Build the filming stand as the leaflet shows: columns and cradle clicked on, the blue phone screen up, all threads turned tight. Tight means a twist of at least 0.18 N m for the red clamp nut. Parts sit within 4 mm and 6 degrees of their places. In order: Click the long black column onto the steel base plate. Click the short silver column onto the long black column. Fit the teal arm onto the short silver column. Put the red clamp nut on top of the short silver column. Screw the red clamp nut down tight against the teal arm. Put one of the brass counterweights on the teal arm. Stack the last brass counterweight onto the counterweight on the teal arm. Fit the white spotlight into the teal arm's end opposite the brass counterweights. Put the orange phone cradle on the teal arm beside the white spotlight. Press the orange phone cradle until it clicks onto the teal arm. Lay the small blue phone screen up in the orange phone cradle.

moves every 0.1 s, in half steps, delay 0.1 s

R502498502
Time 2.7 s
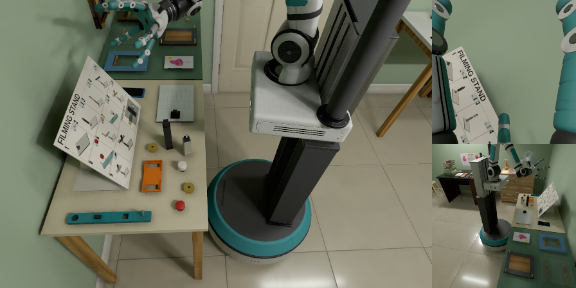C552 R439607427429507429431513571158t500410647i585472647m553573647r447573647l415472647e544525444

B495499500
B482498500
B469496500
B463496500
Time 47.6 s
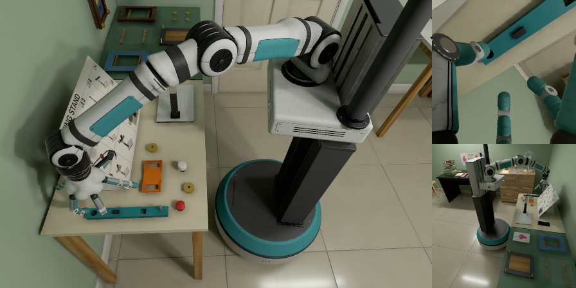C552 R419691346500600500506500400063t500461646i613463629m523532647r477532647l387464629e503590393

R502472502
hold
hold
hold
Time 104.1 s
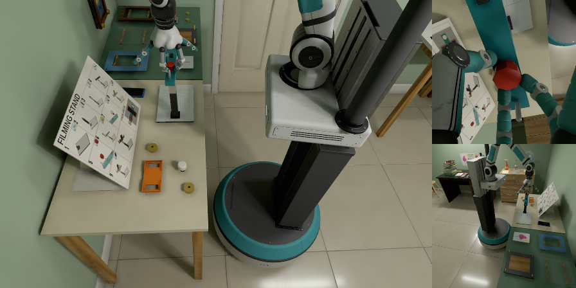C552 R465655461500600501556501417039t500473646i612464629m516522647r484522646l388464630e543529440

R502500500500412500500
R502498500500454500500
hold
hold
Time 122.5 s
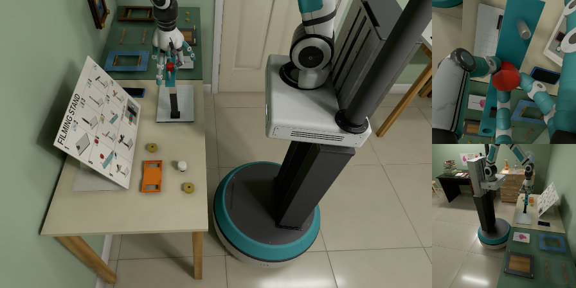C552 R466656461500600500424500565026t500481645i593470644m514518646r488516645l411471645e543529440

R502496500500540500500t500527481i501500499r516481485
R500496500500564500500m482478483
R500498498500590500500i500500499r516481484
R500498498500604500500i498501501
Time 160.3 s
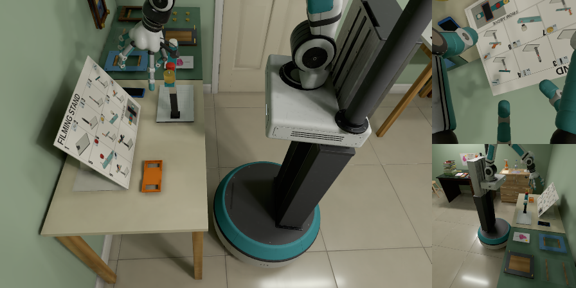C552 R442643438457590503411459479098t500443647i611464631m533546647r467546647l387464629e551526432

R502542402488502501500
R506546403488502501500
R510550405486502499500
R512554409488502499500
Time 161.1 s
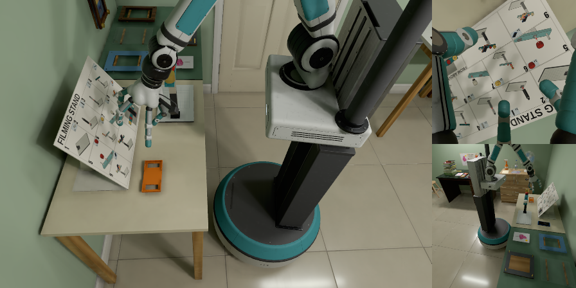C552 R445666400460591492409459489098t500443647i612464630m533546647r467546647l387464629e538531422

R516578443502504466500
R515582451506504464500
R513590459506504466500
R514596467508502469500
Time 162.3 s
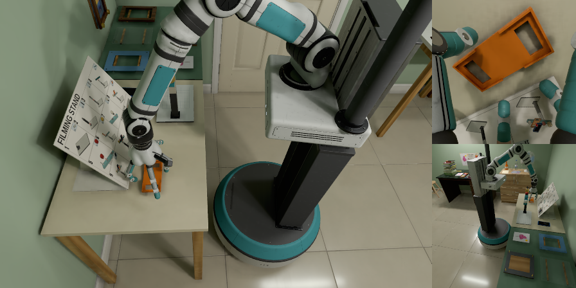C552 R452709383500600500400500493098t500443647i612464630m533546647r467546647l387464629e506563404

hold
hold
R502516502t500504500i501499499m498497500r502497500
R502532504t500505500m497496500r503496500
R504538504t500505500m497496500r503496500
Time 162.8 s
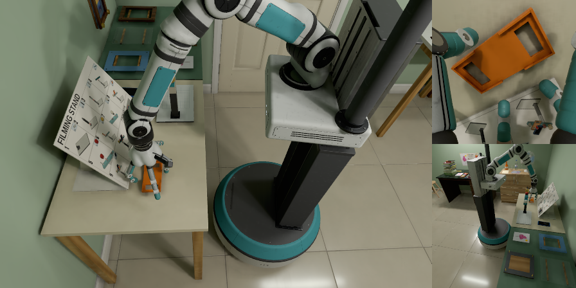C552 R452713383500600500400500493093t500446647i612463630m532544647r468544647l387464629e505565404

R502532502t500505500i501500499m497496500r503496500
R504524502t500505500m497496500r503496500
R502516502500500500500t500505500m497496500r503496500
R502508502t500505500m497496500r503496500
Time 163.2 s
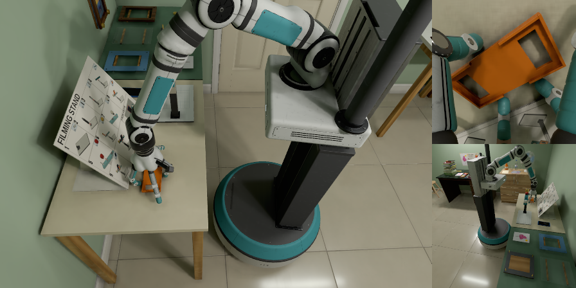C552 R452719384500600500400500493082t500452647i611464631m529540647r471539647l387464629e502569403

Rt500505500m497496500r503496500
Rt500505500m497496500r503496500
Rt500505500m497496500r503496500
Rt500502500m497496500r503496500
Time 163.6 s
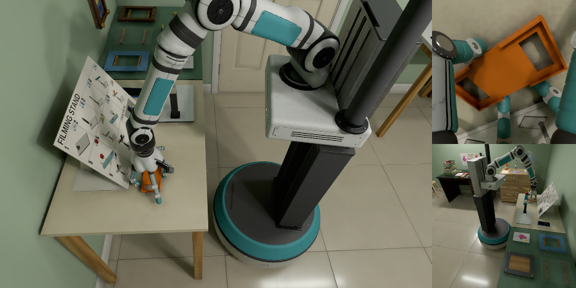C552 R452719384500600500400500493072t500457647i611464631m526536647r474536647l387464629e502570403

Rm499499500r501499500
Rt500512496i500500499m494491497r506491497l503501502
Rt500524491i497501502m488484493r512483493l506502505
Rt500530487i495502504m484478490r516478490l506502505
Ri495502504m486479491r514478491l506502505
R502494502t500530487i497501503m490479492r512477491l506502505
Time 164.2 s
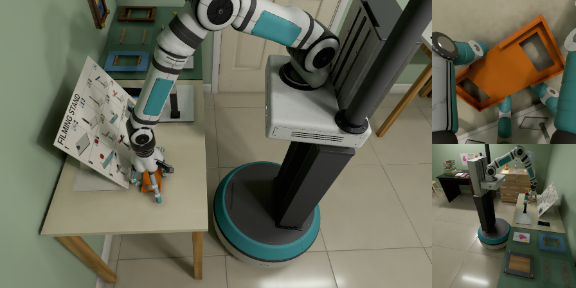C552 R452719384500600500400500493066t500459646i605466636m522534645r478535646l392465633e502570403

R502472502i499500501m493478493r508477492l506502504
R500446502r507477492l506502504
R502418504498504504500i499500501m494477493l506502504
R505402508495510508500m494477492r506476492l507502504
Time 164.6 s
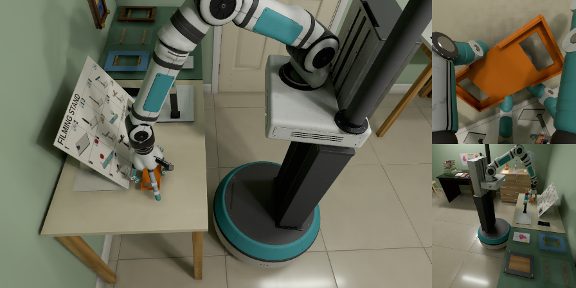C552 R452712384500600500400500493065t500459646i601467639m520534645r480534645l400468639e506562405

R505394512493518514500l507502504
R505398518491524521500m494477492r505476492l507502504
R507408522489526523500
R508418524487528521500t500530487m495476492r505475491l504501502
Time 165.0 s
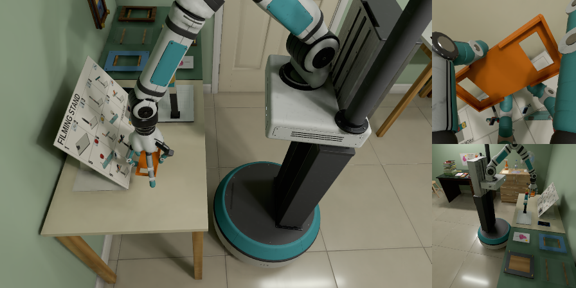C552 R452690386487599495401487507065t500459646i599468641m521534646r479534646l408470644e520545411

R508424526487528521500
R508428528485526523500m497476492r504475491
R508428534485526523500
R509424542487528519500
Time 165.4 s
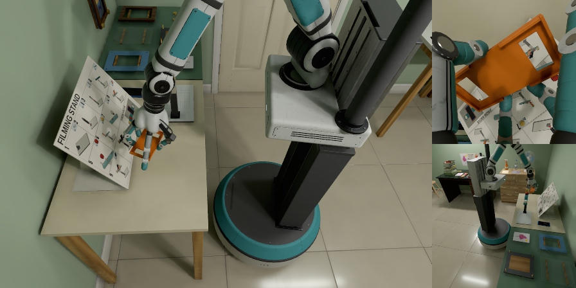C552 R453674391469595490408473529065t500458646i599468641m521534646r479533646l411471645e534534418

R509420549489532511500m498476492r503475492
R510418559490534505500
R510422567492534501500
R511426573492534499500m499476493r502475492
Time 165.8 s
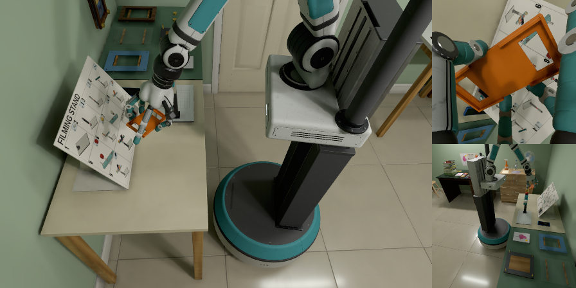C552 R454658402460591491420470552065t500458646i599468641m522533646r478533646l411471645e550526425

R511434581492536497500
R512440587494536496500
R514448589496536498500m499476492r501475492
R514454593496536498500
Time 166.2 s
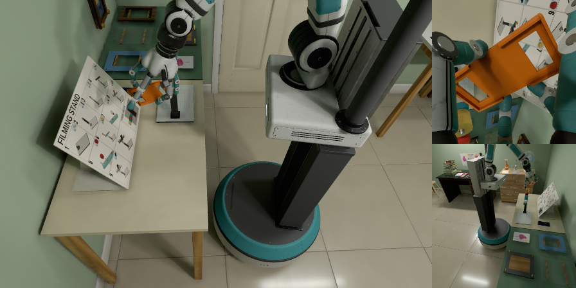C552 R456644420460591496436475572065t500458646i599468641m522533646r478533646l411471645e563523430

R514464597496536498500
R513470599496536498500m501476492r500475492
R512478595496534494500
R512486591495532488500
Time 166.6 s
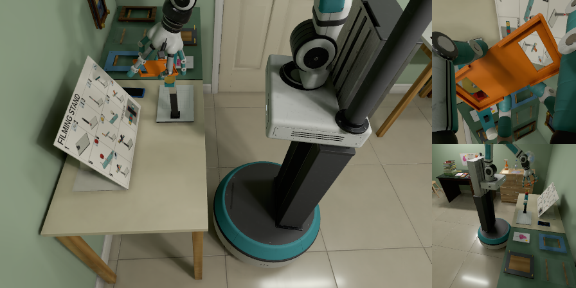C552 R459637440461592503457479588065t500458646i599468641m522533646r478533646l411471645e568523431

R510494588495530480500m501476493r499475492
R510498584494528476500
R507504582494528476500
R509508582492528476500t500531486m502476493r498475492
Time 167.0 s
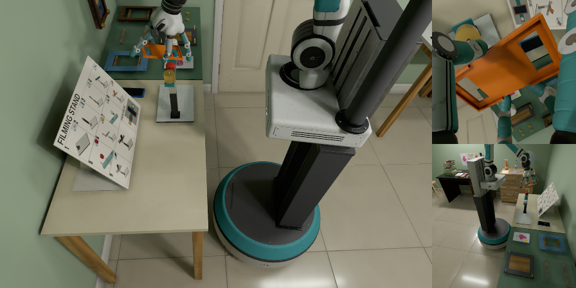C552 R462636458475597505475488596065t500458646i599468641m522533646r478533646l411471645e561524434

R510516584492526474500
R510526588492522472500
R509542582492516476500m503476493r497475492
R509552570493510484500
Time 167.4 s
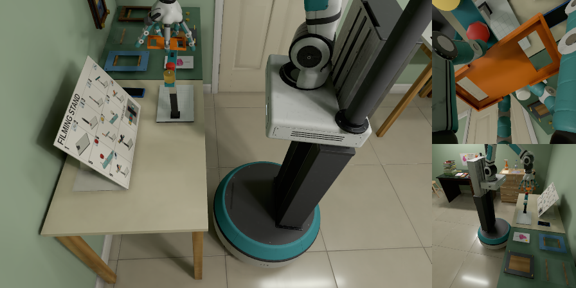C552 R464641476495600502491498600065t500457646i599468641m522532646r477532646l411471645e547528443

R509552544497504492500
R505544518m504476493
R502524502
hold
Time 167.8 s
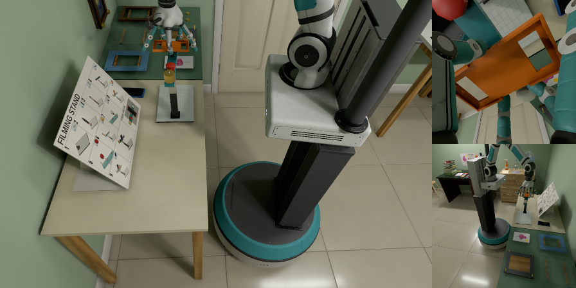C552 R465650484500600500494501600066t500457646i599468641m523532646r477532646l411471645e541531447

R502498500
Rm505476493r496475493
hold
R504502502496502500500
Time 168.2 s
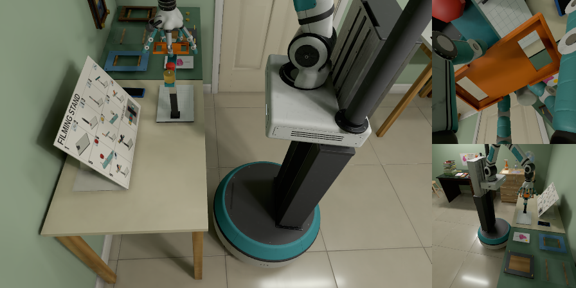C552 R465652484500600500494500600066t500457646i599468641m523532646r477532646l411471645e541532447

R504506504494504500500
R504508506492504501500
R504508504494504500500m506477493r496475492
R504510502
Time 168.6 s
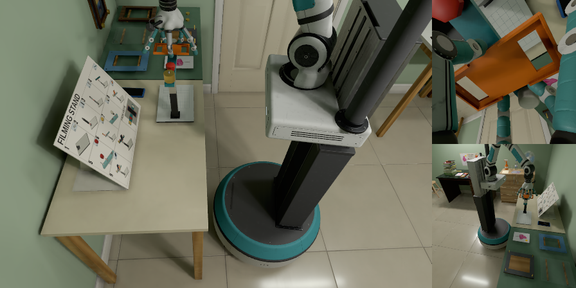C552 R465653485500600495497505600066t500457646i599468641m524532646r476532646l411471645e540532449

R502510500
R502508500
R502508500
R502508500
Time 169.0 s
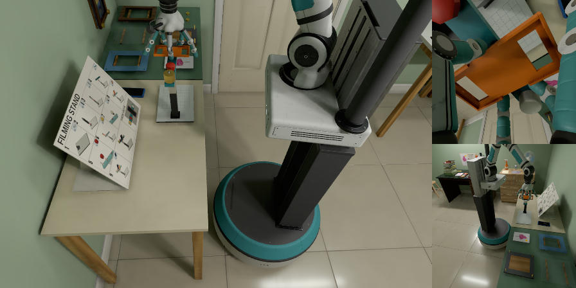C552 R465656485500600495497505600066t500457646i599468641m525531646r476531646l411471645e538533450

R502508500
R502508500
R502510500
R502498500
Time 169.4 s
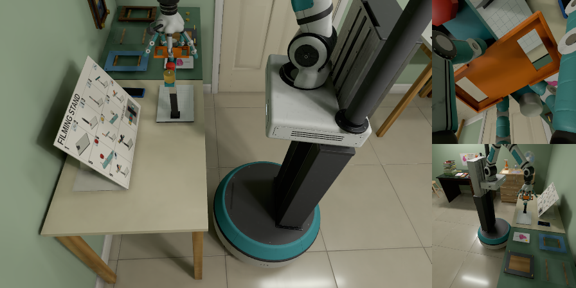C552 R465657483500600495497505600056t500461645i599468641m530519643r472518642l411471645e538534450

Rt500527488m480495495r519496495
R502494506t500510497m477497496r522498496
Rt500504502m479497496r520498497
Rt500504501m491494497r509495498
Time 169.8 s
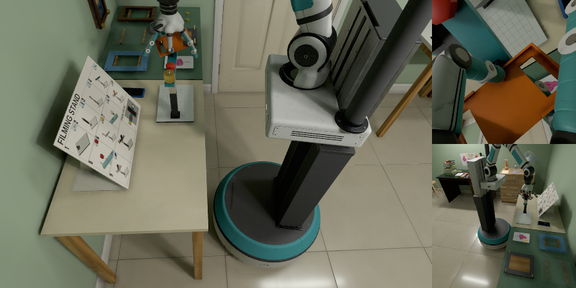C552 R465656485500600495497505600015t500489635i599468641m513513639r489512638l411470645e538533450

Rt500508499m492492497r505493498
Rt500511496m490489495r505490497
R500498500t500512496m490488494r507491496
Rt500512495m493489496r508490495
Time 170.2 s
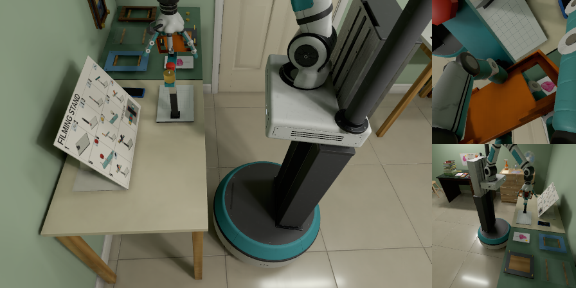C552 R465656485500600495497505600004t500493637i599468641m509509640r493508639l411471645e538533450

R500498500t500514493m493488494r509488493
Rt500516491m491486493r509486492
Rt500518489m490485491r509485491
Rt500519487m490484490r509484489
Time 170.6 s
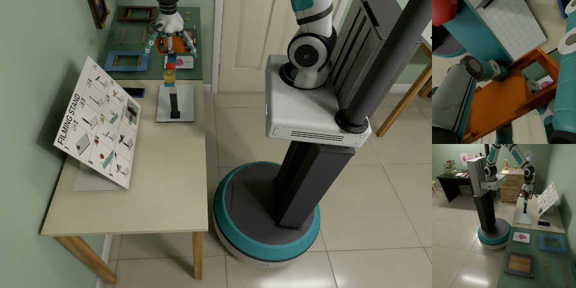C552 R465656485500600495497505600003t500494641i599468641m509508643r495508642l411471645e538533450

R502502500t500512492i501500500m494490494r506490494
Rt500502498m499498498r501498498
Rt500499499m500500499r500500499
Rt500499499m500500499r499500499
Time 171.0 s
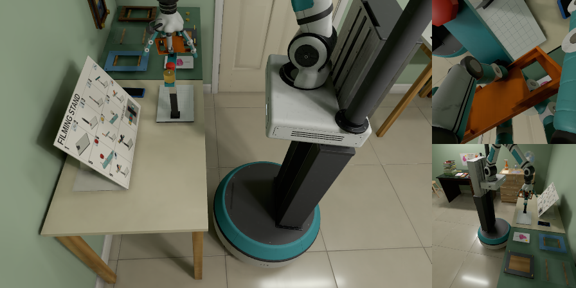C552 R465656485500600495497505600006t500493641i599468641m510509644r494510643l411471645e538533450

Rt500499499i499500501m500501499
Rt500499499i500500501m501501499r499500499
Rt500490502i505498496m504507501r495506501l490497495
Rt500483505i507498495m508513503r490512503l485495491
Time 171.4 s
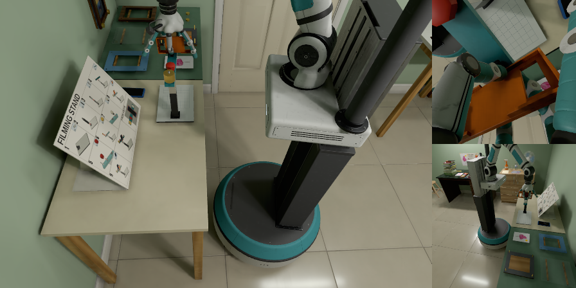C552 R465656485500600495497505600010t500490640i599468640m511512643r493511642l409470644e538533450

Rt500476506i511496491m508514503r489514503l485495491
Rt500473506i510497492m508513503r490513503l487496491
Ri507498494m507511502r492511502l491497492
Rt500492501m508512501r493510501
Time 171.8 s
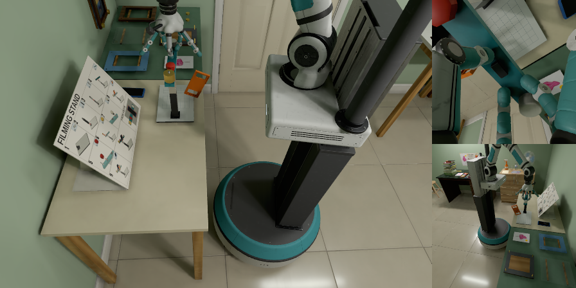C552 R465656485500600495497505600053t500462647i609465633m519526646r481526646l392464633e538533450

Rt500496500i504499496m510514501r491512501l496499496
Rt500495499m508511500r489515500l498500498
Rt500492500m507509500r487517500
Ri504499496m503504500r494508500
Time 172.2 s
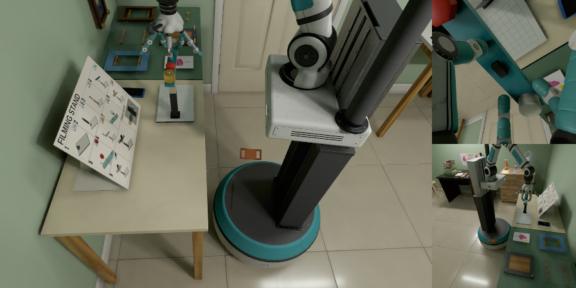C552 R465656485500600495497505600082t500455647i610464632m529540647r470541646l393465635e538533450

Rt500496500r500500501
Rm499499500r503496501
R502490502m499498500r503496500
R502470502502500500500m498498500
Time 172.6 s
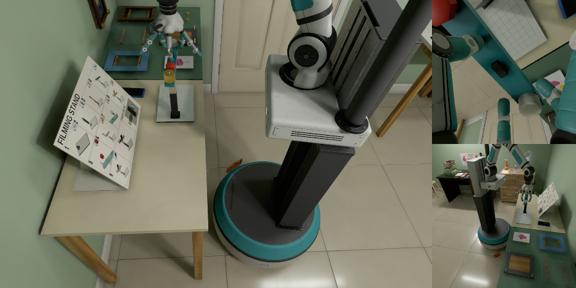C552 R465656485500600495497505600085t500451647i611464631m530541647r470541647l394466635e538533450

R501456510508500501500
R500452524518498501500r501499500
R500462536524498500500
R501480540528498500500
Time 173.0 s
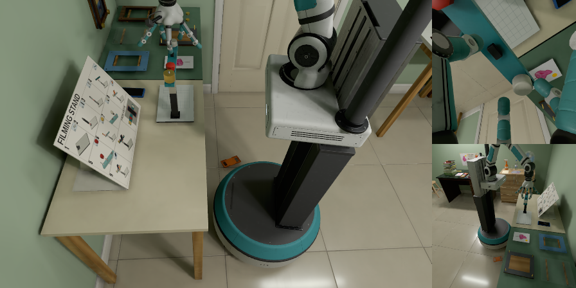C552 R464647490500600506496494600083t500451647i611464631m529540647r471540647l394466635e542531447

R501496538526498500500
R500500530520498501500
R501500520514498501500
hold
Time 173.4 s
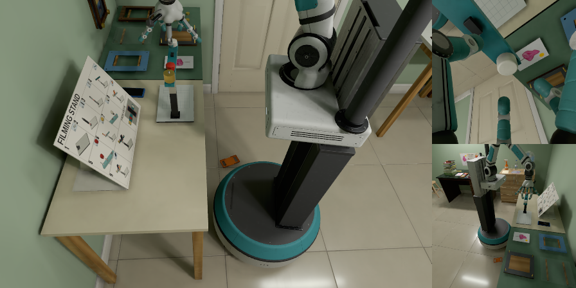C552 R464647497499598521495479598083t500451647i611464631m529540647r471540647l394466635e542531446

R502498502
hold
hold
R521486511t500497500m502502500r498502500
R541470521502500502500t500494500m504505500r496505500
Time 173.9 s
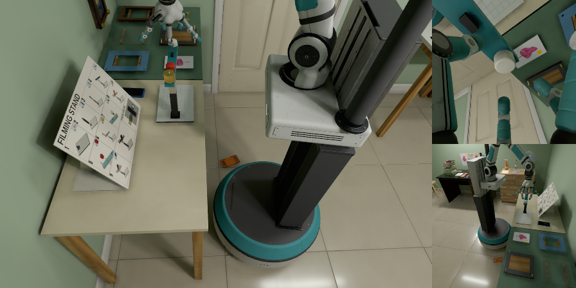C552 R464647497499598522494478597083t500451647i611464631m529540647r471540647l394466635e544530446

R567460536504498506500t500491500m506507500r495508500
R585460544507496508500t500491500m506508500r494508500
R595470550507494510500r496506500
R598482552509494507500
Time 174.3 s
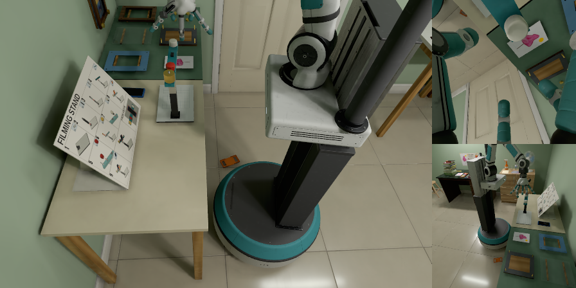C552 R479639505494597525493474596102t500441647i611464631m535547647r465547647l394466635e558525442

R598498554508494505500
R598512554510494505500t500499500
R596526552510492503500
R593538548510492501500
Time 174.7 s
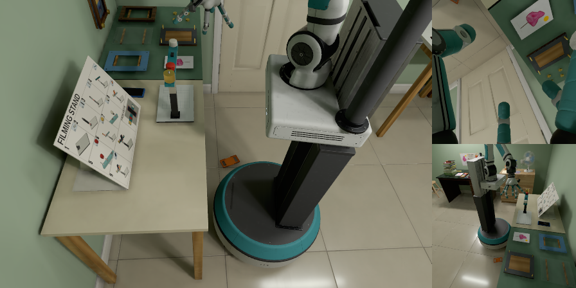C552 R499640517487594531490468594106t500439647i611464631m536549647r464549647l394466635e568523438

R589550546510492499500
R583560545508492495500
R577570541504490494500
R569578538497490490500
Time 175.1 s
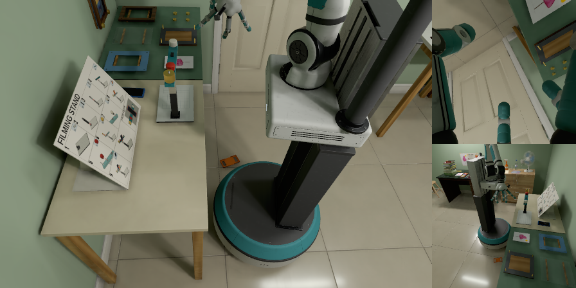C552 R518651527486592535483463591107t500439647i611464631m536549647r464549647l394466635e567524444

R562586532489492489500
R556590530483490487500
R552594527481490485500
R546598523479490487500
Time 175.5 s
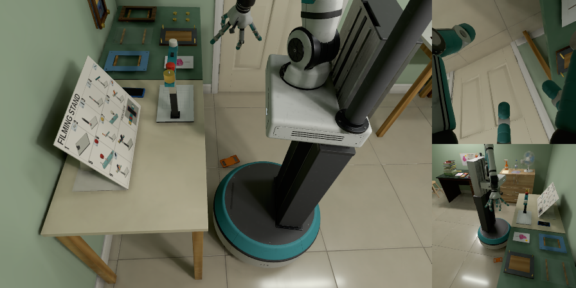C552 R531670533491596526474473593107t500439647i611464631m536549647r464549647l394466635e561530463

R537602520477490489500
R533604516477490489500
R527606510481492491500
R523606509486492495500
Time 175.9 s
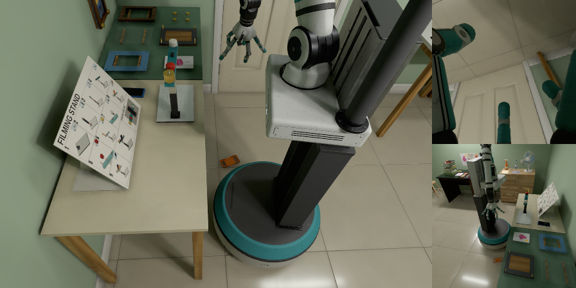C552 R539692537498600509465491593107t500439647i611464631m536549647r464549647l394466635e557544485

R518608505490492499500
R516608501494492498500
R512608499498494498500
R508608497498496500500
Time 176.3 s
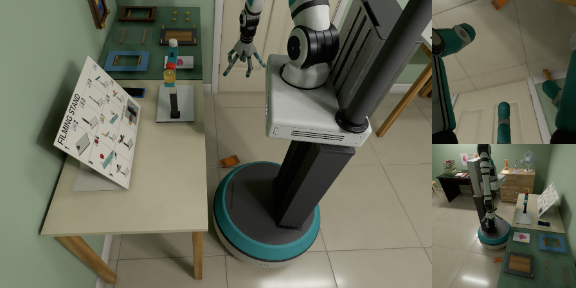C552 R543716538500600501460499591107t500439647i611464631m536549647r464549647l394466635e554562501

R504604496498496500500
R502594494
R500576494
R500554494
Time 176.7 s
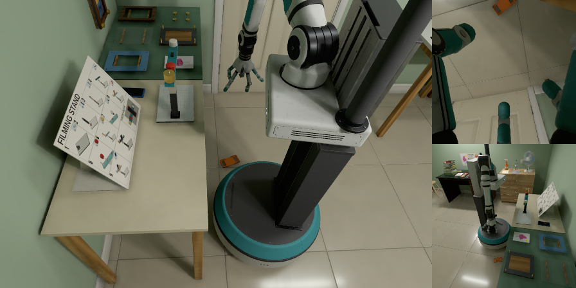C552 R543738537500600500458500591107t500439647i611464631m536549647r464549647l394466635e552579510

R500528496
hold
hold
hold
